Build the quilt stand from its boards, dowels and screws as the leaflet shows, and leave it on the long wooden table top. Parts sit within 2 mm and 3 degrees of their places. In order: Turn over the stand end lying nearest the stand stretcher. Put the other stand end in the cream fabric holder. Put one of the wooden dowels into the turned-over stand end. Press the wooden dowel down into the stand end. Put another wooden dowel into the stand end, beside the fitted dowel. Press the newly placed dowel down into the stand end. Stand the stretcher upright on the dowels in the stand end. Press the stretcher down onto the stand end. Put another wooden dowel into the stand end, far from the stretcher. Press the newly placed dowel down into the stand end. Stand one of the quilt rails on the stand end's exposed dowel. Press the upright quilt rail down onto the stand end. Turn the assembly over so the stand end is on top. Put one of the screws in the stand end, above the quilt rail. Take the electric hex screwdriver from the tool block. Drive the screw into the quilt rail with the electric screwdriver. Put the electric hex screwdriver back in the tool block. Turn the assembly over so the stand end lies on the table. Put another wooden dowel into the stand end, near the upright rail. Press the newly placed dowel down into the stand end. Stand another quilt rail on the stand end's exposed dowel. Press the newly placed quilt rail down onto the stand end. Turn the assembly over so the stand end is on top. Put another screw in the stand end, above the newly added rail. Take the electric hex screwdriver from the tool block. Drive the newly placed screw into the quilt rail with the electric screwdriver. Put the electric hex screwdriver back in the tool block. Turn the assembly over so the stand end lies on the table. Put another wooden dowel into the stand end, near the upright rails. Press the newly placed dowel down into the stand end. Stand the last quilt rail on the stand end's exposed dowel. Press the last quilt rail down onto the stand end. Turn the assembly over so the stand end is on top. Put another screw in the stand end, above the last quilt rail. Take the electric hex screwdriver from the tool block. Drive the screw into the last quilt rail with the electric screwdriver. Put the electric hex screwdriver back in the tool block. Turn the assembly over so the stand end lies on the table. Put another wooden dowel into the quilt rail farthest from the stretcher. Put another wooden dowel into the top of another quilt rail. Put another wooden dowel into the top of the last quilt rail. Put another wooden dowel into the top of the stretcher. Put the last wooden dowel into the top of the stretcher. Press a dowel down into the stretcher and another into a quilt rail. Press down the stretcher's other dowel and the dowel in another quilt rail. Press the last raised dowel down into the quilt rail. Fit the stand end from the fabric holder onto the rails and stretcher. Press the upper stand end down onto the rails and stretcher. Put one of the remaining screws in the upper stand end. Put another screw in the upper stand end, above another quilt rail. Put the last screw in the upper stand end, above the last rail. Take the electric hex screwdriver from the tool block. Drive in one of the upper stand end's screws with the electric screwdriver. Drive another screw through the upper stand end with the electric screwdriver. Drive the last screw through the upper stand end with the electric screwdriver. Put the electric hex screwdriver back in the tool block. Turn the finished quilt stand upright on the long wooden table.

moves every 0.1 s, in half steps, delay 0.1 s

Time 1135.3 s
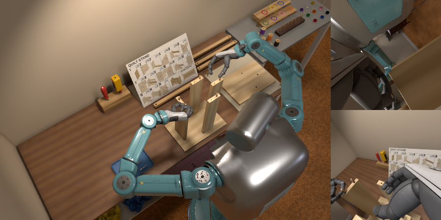C559 R559785472462558428426527561038t515520624i521574625m504573625e653796483 L524799439541518590409503541000t518462606i519446608m506455563e461793340

hold
L500502502t501494497i501507495
L500504502t500499499i500501499
L500506502t500501500i500499500
Lt500502500i500499500
L500504502t501503500i500498500
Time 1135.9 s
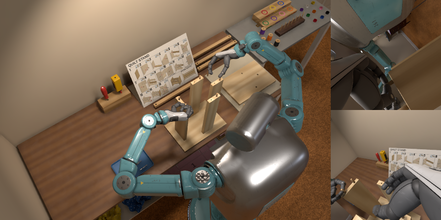C559 R559785472462558428426527561038t515520624i521574625m504573625e653796483 L524800439541518590409503541000t518463606i519445608m506455563e462794340

Lt501503501i500497500
Lt500505501i499493500m500501503
Lt499503500m500500506
Li499497500m500500506
